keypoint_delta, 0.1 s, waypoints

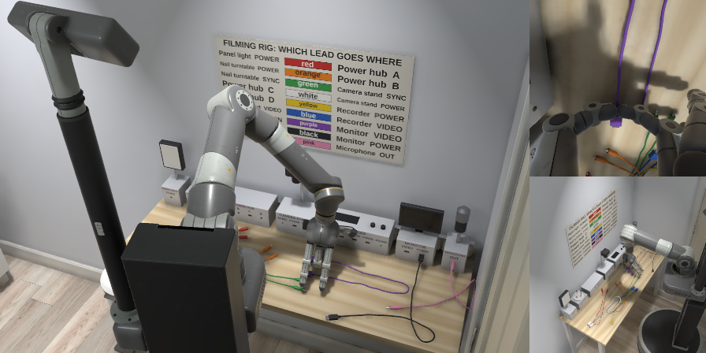R 100 1286 1293, -9 100 -1, -26 -3 -96, 0, tips 0 -13 158, 30 116 164, 0 8 160, -30 119 162. Base. Camera 1312, -3 59 81, 100 6 0

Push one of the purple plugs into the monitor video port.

R500489500500500500500500500t500503498i500495503m500495497r500496503 B500500501
